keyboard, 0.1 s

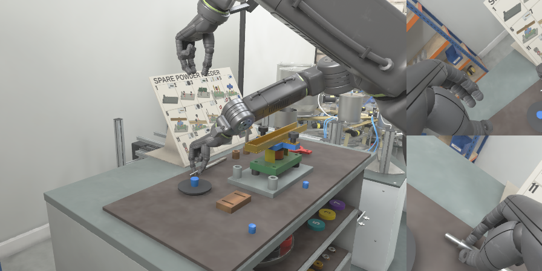R -18 375 907, -16 98 -14, -78 -4 62, 1, tips 13 29 104, 13 48 105, 5 37 57, -8 34 51, -18 33 46. L -12 76 746, 0 100 0, 75 0 -66, 25, tips 13 -21 105, 20 -58 105, 5 -58 105, -8 -34 56, -18 -33 50. Base. Camera 397, 0 29 96, 100 0 0

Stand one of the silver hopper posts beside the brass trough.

R> a1 w1 e1 x1
